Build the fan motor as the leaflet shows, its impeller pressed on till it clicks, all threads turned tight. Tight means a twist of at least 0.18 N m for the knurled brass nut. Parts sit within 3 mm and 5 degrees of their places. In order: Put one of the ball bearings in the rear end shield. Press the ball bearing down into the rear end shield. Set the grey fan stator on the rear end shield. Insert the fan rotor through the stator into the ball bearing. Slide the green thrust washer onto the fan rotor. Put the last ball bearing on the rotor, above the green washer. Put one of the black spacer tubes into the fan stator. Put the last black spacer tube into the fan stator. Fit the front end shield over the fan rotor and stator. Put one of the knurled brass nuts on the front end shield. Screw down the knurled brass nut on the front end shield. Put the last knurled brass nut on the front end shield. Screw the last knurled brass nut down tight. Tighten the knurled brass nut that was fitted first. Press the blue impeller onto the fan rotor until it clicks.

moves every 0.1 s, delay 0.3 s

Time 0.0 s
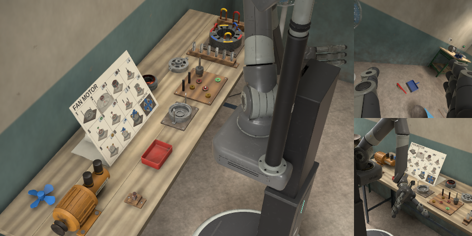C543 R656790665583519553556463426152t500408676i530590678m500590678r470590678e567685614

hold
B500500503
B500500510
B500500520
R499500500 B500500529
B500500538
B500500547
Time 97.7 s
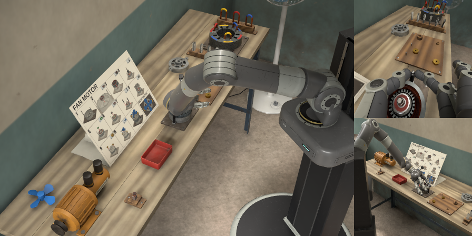C543 R510841653514557581599496486007t500483676i530598675m500513678r470595676e535723548

Rt500496500m500504500
R500499500t500495500i500507496m500505500r500509496
Rt500497500i500515491r500519490
Ri500516490m500503500r500520489
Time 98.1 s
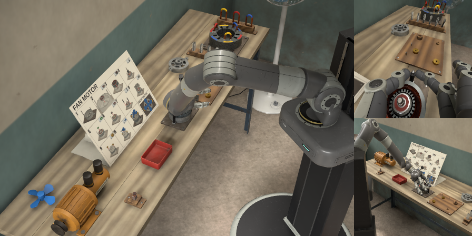C543 R510841653514557581599496486012t500481676i530598675m500516678r470595676e535723548

Ri500515490r500517488
Ri500512491r500512490
R500498500i500510492r500509492
R500491500
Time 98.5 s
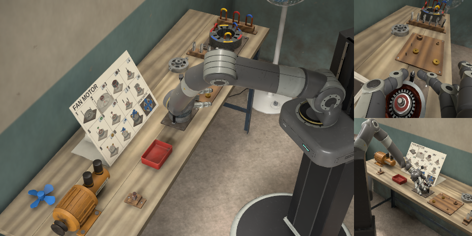C543 R510841653514557581599496486019t500477676i530610668m500520678r470610668e535723548

R500483503499500499500t500496500m500504500r500504497
R500479512497499500500t500487500i500502498m500513500
R498481524496497500500t500479500m500520500
R497491538494496500500t500474500m500526500
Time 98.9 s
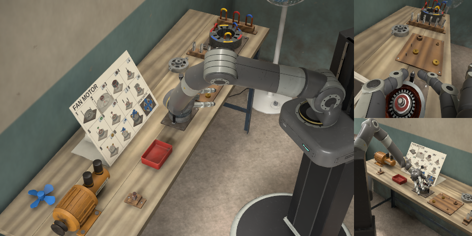C543 R510838653514557581599496486020t500477676i530623658m500521678r470623658e536720549

R496501549491495500500t500472500i500502498m500528500
R496506554490494501500t500471500m500528500
R496506554490493501500t500476500m500522500
R495506550491493501500i500503497e512499557
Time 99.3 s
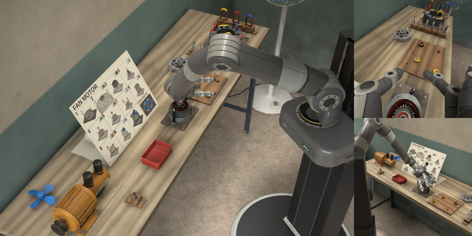C543 R509832666511563577599494490063t500457676i530623659m500543678r470625657e539713565

R495506548491494501500e515502555
R496507546491494501500
R496506546492494501500
R496505546492495501500
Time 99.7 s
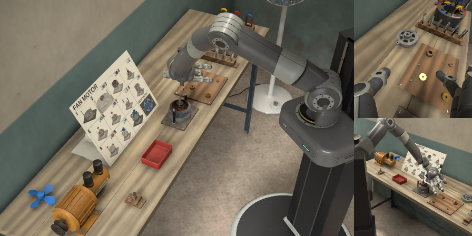C543 R507835688504573568600494500114t500431677i530623659m500568679r470625657e544712590

R496506546491495502500
R496506547491494502500
R496506547492494501500
R495506545492495501500
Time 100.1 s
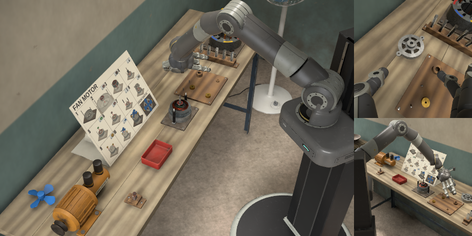C543 R505838708500581559599494508116t500429676i530622659m500569679r470625657e556717616

R496505536493496502500
R498504526495496502500e518531524
R499502514e511519514
hold
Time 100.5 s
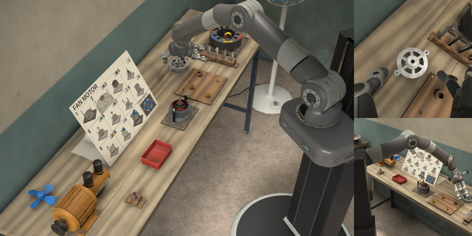C543 R503840726496587549599496516116t500429676i530622659m500569679r470625657e566729633

hold
hold
hold
hold
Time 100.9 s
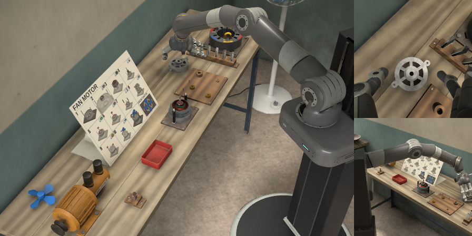C543 R503841733493589545598498519116t500429676i530622659m500569679r470625657e571738640

hold
R500500499
R500500499
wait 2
R500509500
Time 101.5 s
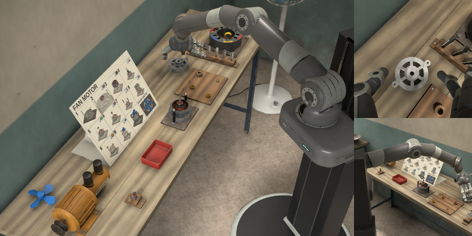C543 R502842733493589545598498519116t500429676i530622659m500569679r470625657e571737639

R500518499e502514505
R500523499e505518507
R500521501e503519506
R501518500e500516504
R500514499
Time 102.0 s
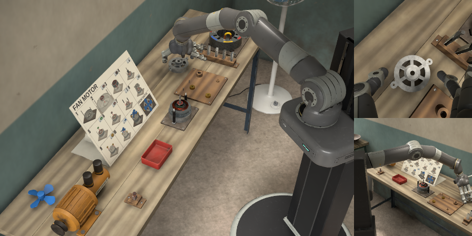C543 R502847733493589545598498519116t500429676i530622659m500569679r470625657e571740640

R500506500
hold
hold
hold
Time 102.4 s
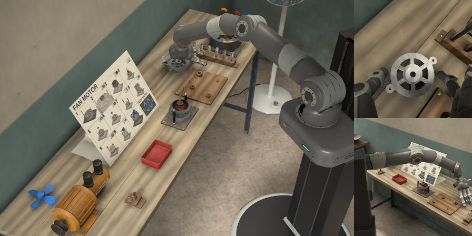C543 R502854733493589545598498519116t500429676i530622659m500569679r470625657e572747642

R500500500t500506500i500502498m500497500
Rm500496500
hold
Ri500503497m500496500
Rm500496500
Rm500496500
Rt500502500m500496500
Rt500503500m500496500
Rt500504500m500496500
Rm500496500
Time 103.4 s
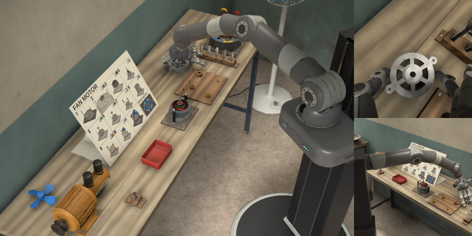C543 R502854733493589545598498519103t500435676i530621661m500561678r470625657e572747642

Rt500503500m500496500
Rt500499500m500499500
Rt500504500i500502498m500492500r500497503
Rt500510500i500498501m500484499r500493506
Rt500513500i500495504m500479499
Rt500513500i500493505r500492506
Rt500515499i500495504m500478498r500492506
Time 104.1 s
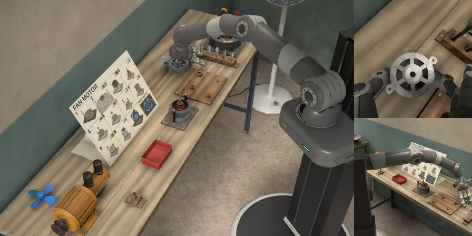C543 R502854733493589545598498519096t500438676i530619662m500557678r470623659e572747642

Ri500497502m500479498r500492506
Ri500499500r500492505
R500498500t500515500r500492505
R500491499i500501499r500492505
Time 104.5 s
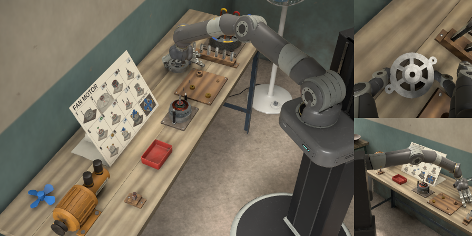C543 R502854733493589545598498519094t500438676i530609670m500556678r470613666e572747642

R500482498r500492505
R501473491500499500500r500492504
R501468480
R501471467500497500500
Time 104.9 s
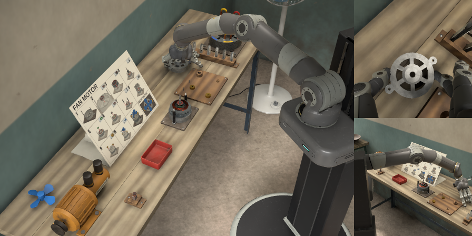C543 R502851733493589545598498519094t500438676i530603673m500556678r470604672e572744642

R501478456499496500500r500496502
R501482451499495500500
R501483451500495500500
R502483451500496499500
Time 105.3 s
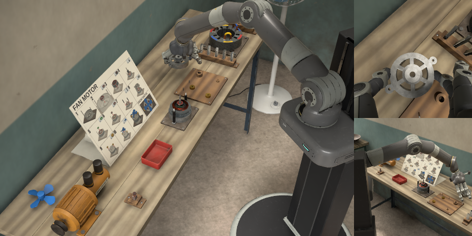C543 R503840719490589545597499523094t500438676i530603673m500556678r470598675e575724637

R501483450499496499500
R501483451499495499500
R501483451499495500500
R501483451499495500500
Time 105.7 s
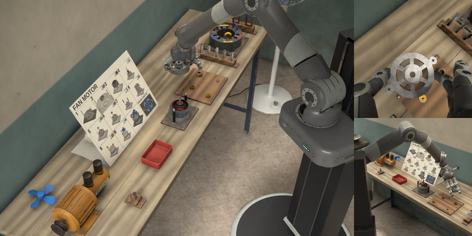C543 R503832698487589544595499530094t500438676i530603673m500556678r470595677e575706627

R501483451500495499500
R500483450500495499500
R500483450499496499500
R501483451499496500500
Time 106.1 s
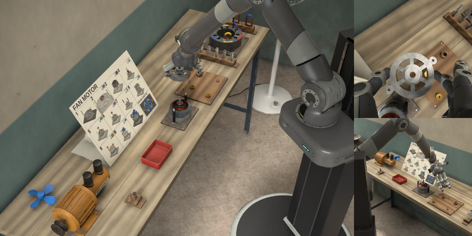C543 R504825677484589543593499538094t500438676i530603673m500556678r470595677e576693615

R501484452500495500500
R501490453500495499500
R500498457499496499500
R500512469499497500500
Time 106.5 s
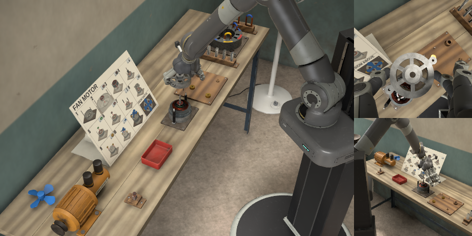C543 R504819658481589542590499543094t500438676i530603673m500556678r470595677e578685605

R500524482
R500526493
R500520498
R501510499
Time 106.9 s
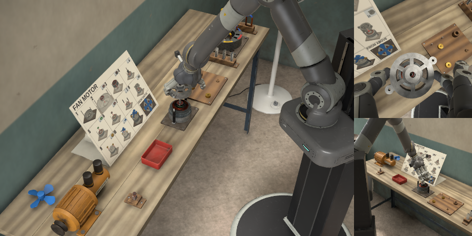C543 R505823641479589541588499548094t500438676i530603673m500556678r470595677e575682596

hold
hold
R500499500
hold
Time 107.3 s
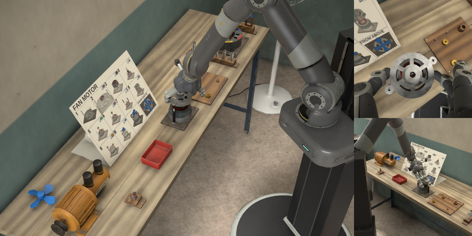C543 R505828641479589540588499548094t500438676i530603673m500556678r470595677e571685596

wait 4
R500500501
R500502501501500499500
R500504500
R500505499501500499500
R501504500
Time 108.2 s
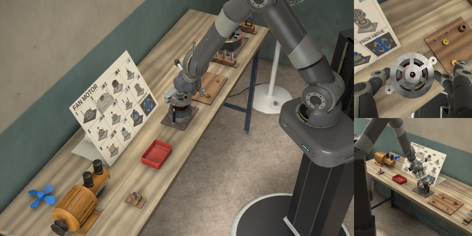C543 R505829641480589541588498548094t500438676i530603673m500556678r470595677e570685596

R501504500
R500505500
R500505500
R500504500
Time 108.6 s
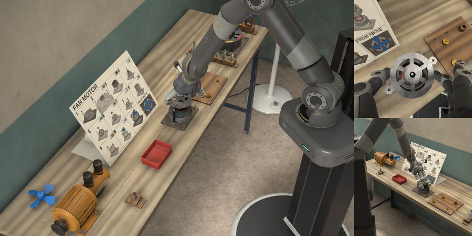C543 R505831641481589542588497548094t500438676i530603673m500556678r470595677e568687596

R500504499
R500504499
R500505500
R501505500
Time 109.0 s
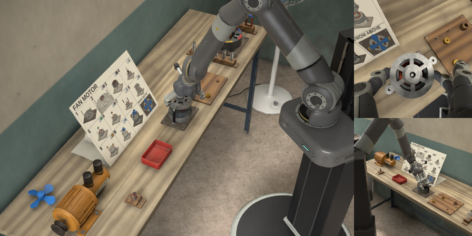C543 R505834641481589541588497548094t500438676i530603673m500556678r470595677e567688596

R501504500
R500504500
R500505500
R500505500
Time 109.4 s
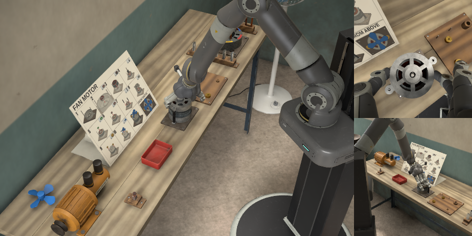C543 R505836641481589541588497548094t500438676i530603673m500556678r470595677e565690596

R500505500
R501503500
hold
hold
